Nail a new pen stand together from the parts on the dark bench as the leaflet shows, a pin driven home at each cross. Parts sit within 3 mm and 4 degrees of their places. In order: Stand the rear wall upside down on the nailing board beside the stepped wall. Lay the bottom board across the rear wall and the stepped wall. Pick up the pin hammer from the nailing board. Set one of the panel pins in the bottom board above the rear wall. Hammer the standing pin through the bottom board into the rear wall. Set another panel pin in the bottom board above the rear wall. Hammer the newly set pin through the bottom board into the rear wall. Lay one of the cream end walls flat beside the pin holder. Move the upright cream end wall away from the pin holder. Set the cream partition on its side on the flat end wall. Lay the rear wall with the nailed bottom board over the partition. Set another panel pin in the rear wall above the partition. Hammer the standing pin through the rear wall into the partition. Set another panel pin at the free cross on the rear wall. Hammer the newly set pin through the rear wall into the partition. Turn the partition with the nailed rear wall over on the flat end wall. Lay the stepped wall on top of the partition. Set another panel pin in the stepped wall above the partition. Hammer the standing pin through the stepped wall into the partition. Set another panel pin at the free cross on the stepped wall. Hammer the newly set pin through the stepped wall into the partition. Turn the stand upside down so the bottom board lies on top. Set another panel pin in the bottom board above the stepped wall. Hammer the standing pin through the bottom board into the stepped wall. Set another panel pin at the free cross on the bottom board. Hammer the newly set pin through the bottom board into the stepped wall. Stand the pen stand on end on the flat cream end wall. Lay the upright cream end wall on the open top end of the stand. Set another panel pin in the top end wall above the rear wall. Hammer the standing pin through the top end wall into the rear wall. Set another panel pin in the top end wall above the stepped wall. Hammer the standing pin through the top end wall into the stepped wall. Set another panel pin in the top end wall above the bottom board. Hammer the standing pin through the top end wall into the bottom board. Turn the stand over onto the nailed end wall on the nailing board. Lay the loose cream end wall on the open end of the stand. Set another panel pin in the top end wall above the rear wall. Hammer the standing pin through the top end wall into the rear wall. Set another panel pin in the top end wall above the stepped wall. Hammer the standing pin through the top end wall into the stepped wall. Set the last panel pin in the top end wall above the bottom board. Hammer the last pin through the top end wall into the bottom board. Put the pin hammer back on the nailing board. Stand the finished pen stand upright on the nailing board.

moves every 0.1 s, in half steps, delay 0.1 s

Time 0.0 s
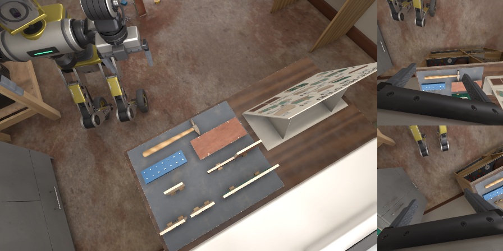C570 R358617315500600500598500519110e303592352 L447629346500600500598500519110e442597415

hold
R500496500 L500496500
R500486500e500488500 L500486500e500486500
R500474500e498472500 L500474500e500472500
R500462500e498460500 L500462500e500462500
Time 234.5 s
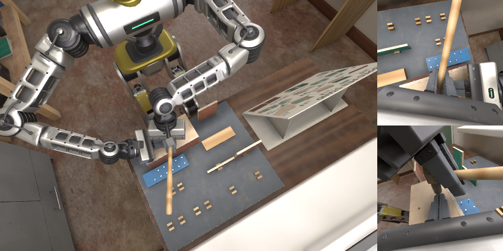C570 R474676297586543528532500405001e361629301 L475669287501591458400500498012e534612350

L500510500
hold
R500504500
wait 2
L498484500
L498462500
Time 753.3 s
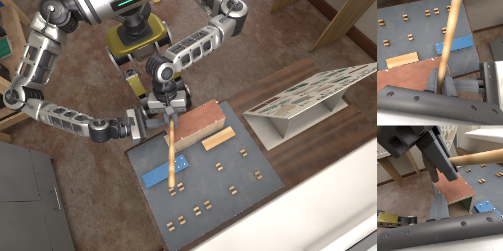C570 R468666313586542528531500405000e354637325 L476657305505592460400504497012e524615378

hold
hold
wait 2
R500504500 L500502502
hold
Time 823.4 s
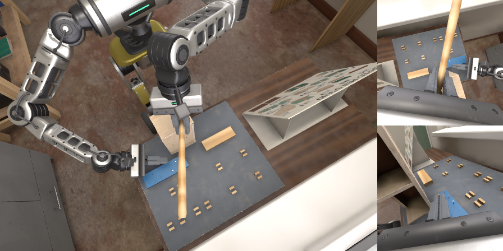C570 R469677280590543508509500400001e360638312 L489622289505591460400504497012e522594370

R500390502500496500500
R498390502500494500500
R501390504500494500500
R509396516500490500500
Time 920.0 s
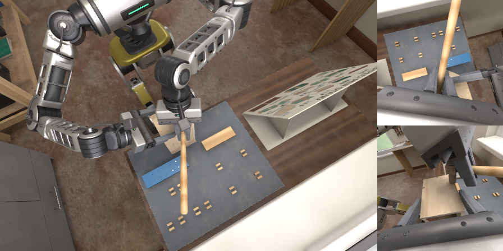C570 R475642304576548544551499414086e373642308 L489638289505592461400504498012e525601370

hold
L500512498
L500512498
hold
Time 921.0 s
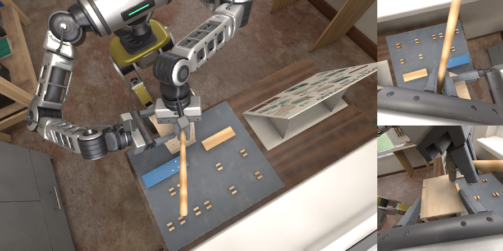C570 R475642303576548545551500414086e373642308 L489634289505591459400504498012e525599370

L500462500
L500480500
hold
hold
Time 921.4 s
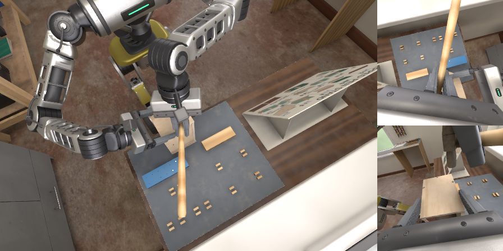C570 R475642304576548545551499414086e373642308 L489626289505591460400504498012e523595370

hold
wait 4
R502500500 L492498520
R502500498500500500514 L480494541
L470488561
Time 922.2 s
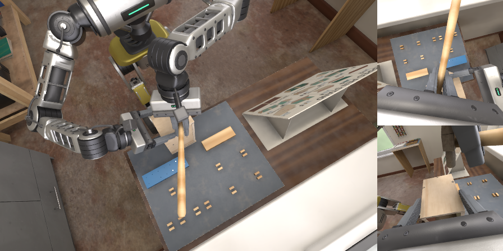C570 R475642303576548545551500414086e373642308 L488626290505591460400504498012e524595370

L465488570
R500498500 L470490561
L479492545
L489496525
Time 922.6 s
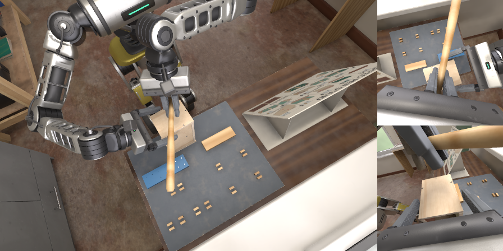C570 R475642303576548545551499414100e373642308 L481623303505591459400505498012e529593374

R496500499
R477494488
R456490476500502500500
R438490455500506500500
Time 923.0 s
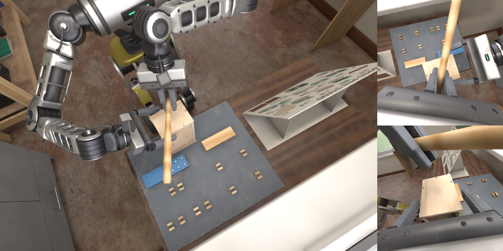C570 R473641302576548545551499414100e372642308 L480623306505591459400504498012e529592375

R432496436500512498460
R455498409501532496460
R484504389505552493460
R502530391504556491460
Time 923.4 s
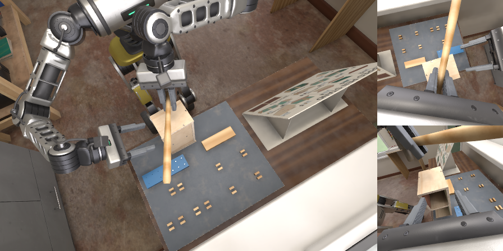C570 R461640289581547535540499408060e363638311 L480623306505591459400504498012e529592375

R506562411503546493463
R510592449501528496500
R513610483
R513620503
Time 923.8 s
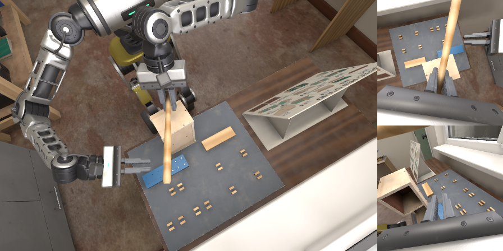C570 R462651270591542508509500400012e361642314 L480623306505591460400504498012e529592375

R512620508
R511616506
R511608504
R509588504
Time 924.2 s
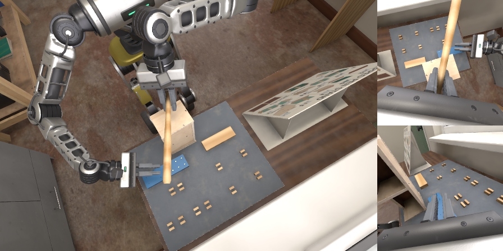C570 R465676271591541508508500400012e364652318 L480623306505591459400504498012e529592375

R505562505
R503532504
hold
hold
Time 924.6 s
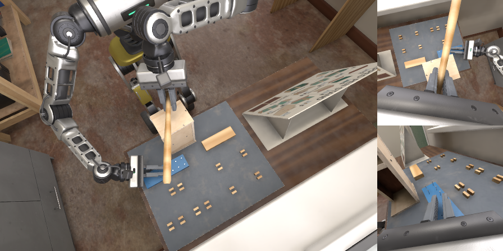C570 R466690272591541508508500400012e368658321 L480623306505591459400504498012e529592375

hold
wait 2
R498498498 L498496500
hold
hold
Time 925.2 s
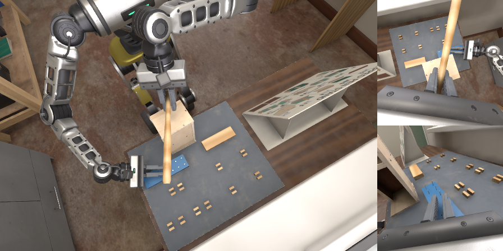C570 R466690272591542507508500400012e368658320 L480623306505591459400504498012e529592375

hold
R517506503499500506500
R533512503499502515500
R538514505499502515500
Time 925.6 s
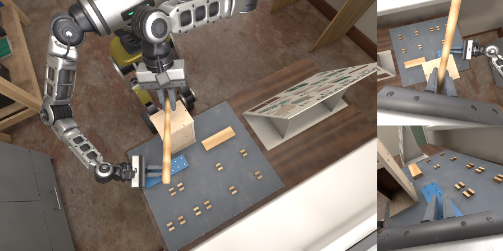C570 R468691272589544507508500400012e369658320 L480623306505591460400504498012e529592375

R531514504498500513500
R519510502500500508500
hold
hold
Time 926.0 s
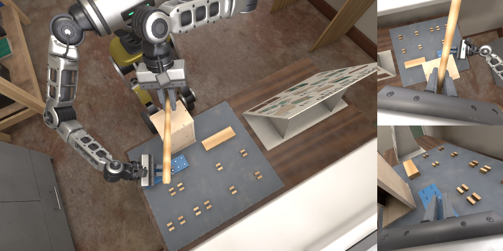C570 R474693272585552506508500400012e373657317 L480623306505591460400504498012e529592375

R498500500500500500497
hold
R500500500500500500497
hold
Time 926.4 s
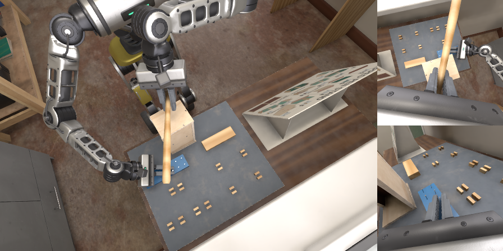C570 R474693273585552506508500400003e373657317 L480623306505591459400504498012e529592375

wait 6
R500498500
R500490502
R500484502
R498482502499500496500
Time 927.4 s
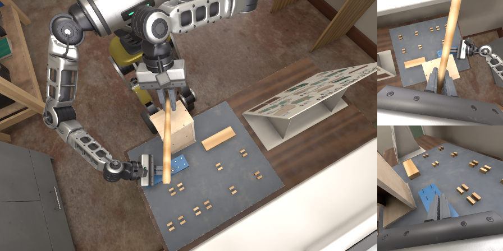C570 R474692273585552506508500400003e373657317 L480623306505591460400504498012e529592375

R496486503500500492500
R495492507501500485500
R493496507501500484500
R495498505502500487500
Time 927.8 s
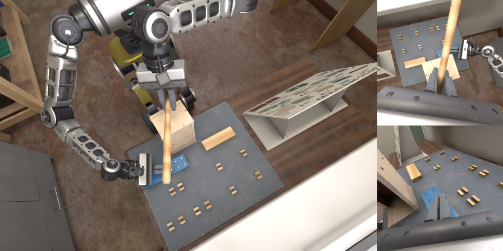C570 R473690273588547506507499400002e371657318 L480623306505591459400504498012e529592375

R498504502
R500522502
R500536500
R498532500
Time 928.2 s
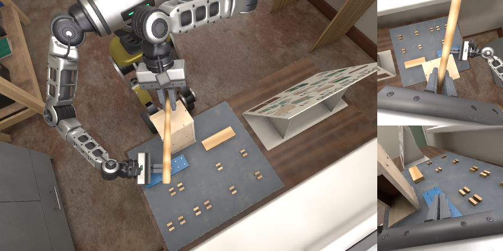C570 R472691274591541506507500400003e371659320 L480623306505591459400504498012e529592375

hold
R498514502501498504497
hold
hold
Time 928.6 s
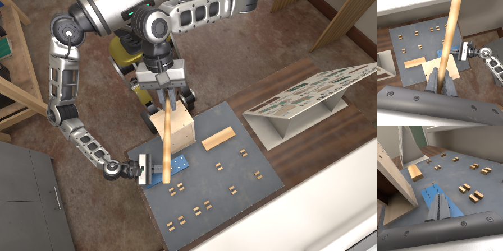C570 R472694274591541507508500400001e372661321 L480623306505591459400504498012e529592375

hold
hold
R498488500
R498464500
R500436500
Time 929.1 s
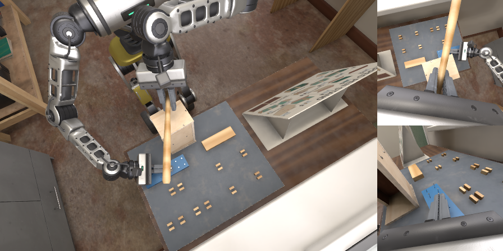C570 R472692274591542507508500400001e372660321 L480623306505591460400504498012e529592375

R500424502
R500408502500496500500
R500396502
R500388500500496500500
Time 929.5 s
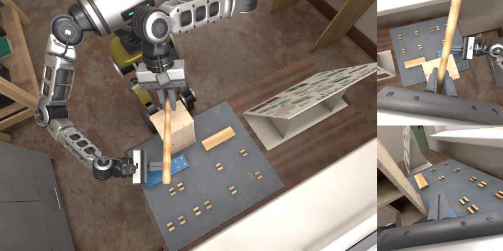C570 R472674274590542509510500400001e368654317 L480623306505591460400504498012e529592375

R498388502500494500500
R498388502500494500500
R499388504500496500500
R498394521500494500500
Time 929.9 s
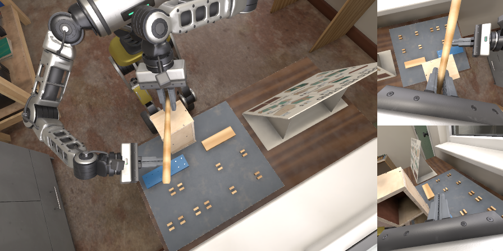C570 R472650275590542512513500401001e367645312 L480623306505591460400504498012e529592375

R499408543500490500500
R497442566500488500500
R496474582500488500500
R496496591500488500500
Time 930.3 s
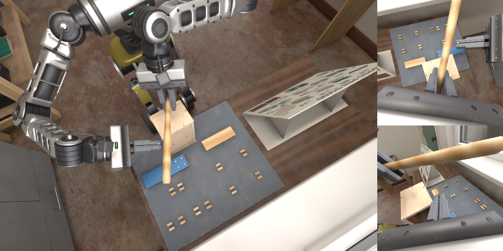C570 R472634285589543517519500402001e366638309 L480623306505591460400504498012e529592375

R496504593500488498500
R494508593500488498500
R496506589500488500500
R497504574500490500500
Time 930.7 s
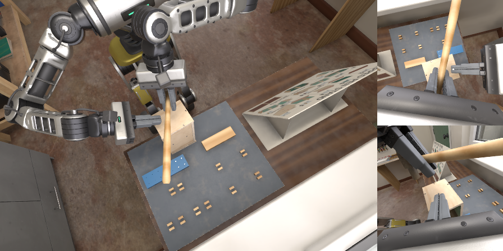C570 R470635305587542525528499404001e359637313 L480623306505591460400504498012e529592375

R497504556502492500500
R498502529
hold
hold
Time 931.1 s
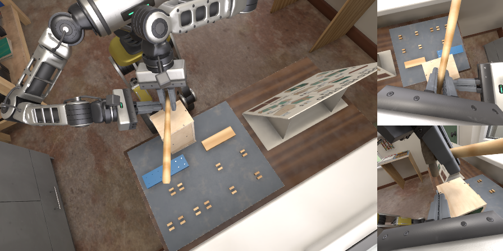C570 R470635315586542529532500405001e356636314 L480623306505591460400504498012e529592375

R500500500
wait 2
R518504507 L500498502
R537506513 L503496504500500498500
R542508514500500498500
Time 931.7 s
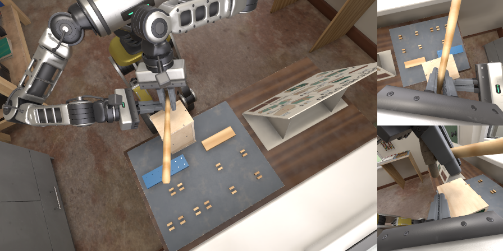C570 R472636316586542529532500405001e357637314 L480623306505591459400505498012e529592375

R533510512
R518508507
hold
R500506498
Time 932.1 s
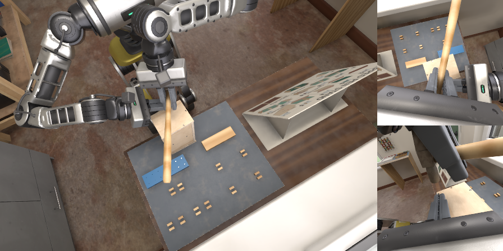C570 R478638318586541529532500405001e364640311 L480622307506591459400505498012e529592375

R500510500
R500508500
hold
L500500500
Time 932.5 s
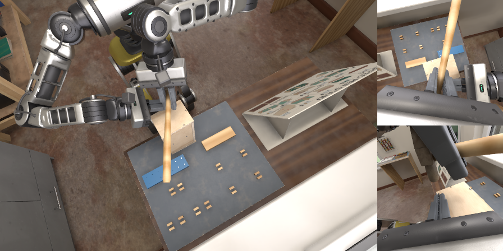C570 R478638318587540529532499405001e364641311 L480622307506591459400505498012e529592375

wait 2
L502566500
L504610499
L500532502
L494446501
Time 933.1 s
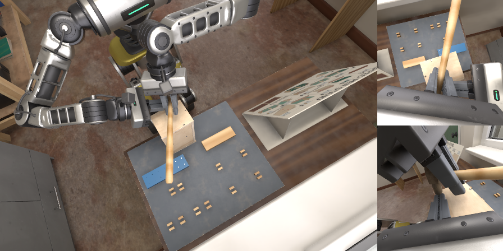C570 R478638318587541529532500405001e364641311 L480632307505591460400505498012e531597375

L499496494
L506570499
L504524499
L496440499
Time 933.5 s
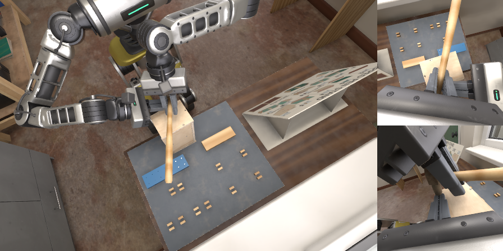C570 R478638318587541529532500405001e364641311 L480632307505591459400505498012e531597375

L495444495
L498492500
L504536499
L504538497
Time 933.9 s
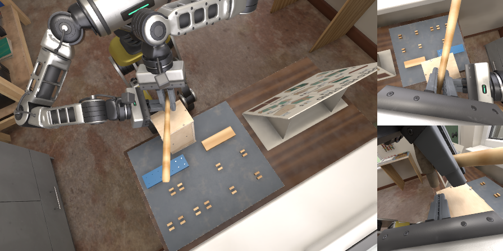C570 R478638318587540529532499405001e364641311 L479626307506591459400506498012e530593374

L500528500
L500520500
L500510500
hold
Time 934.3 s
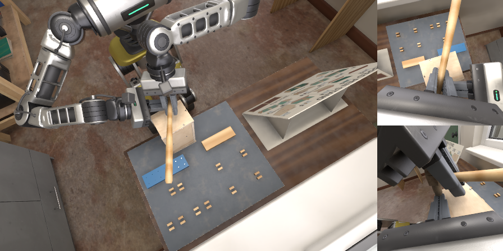C570 R478638318587541529532499405001e364641312 L480632307506591459400505498012e531596374

hold
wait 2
L500486500
L498464500
L498448500
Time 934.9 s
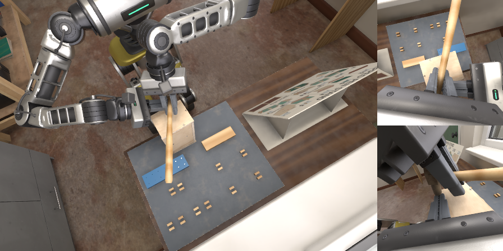C570 R478638318587540529532499405001e364641312 L480630307506591459400505497012e531596374

L498452500
L498470500
hold
hold
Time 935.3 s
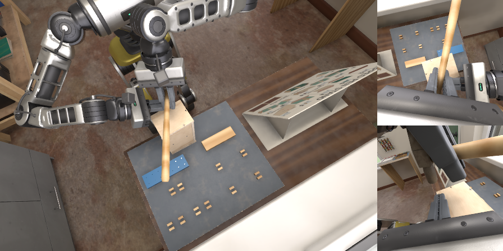C570 R478638318587540529532499405001e364641312 L479622307506591459400505498012e529592375

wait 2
L507570496
L511616496
L504530497
L496440499
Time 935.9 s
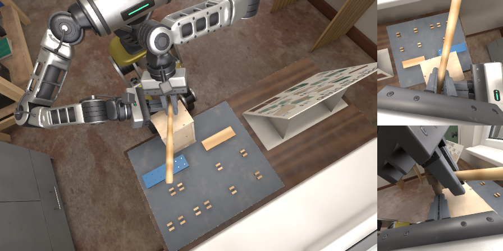C570 R478638318587541529532500405001e364641312 L480632307505591459400505498012e531597375

L499494494
L506578501
L504526499
L498442498
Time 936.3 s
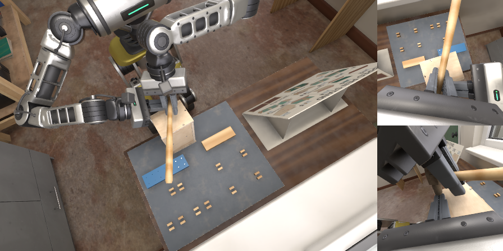C570 R478638318587541529532500405001e364641312 L480632307505591459400505498012e531597375

L499494494
L506576501
L504524499
L496432499
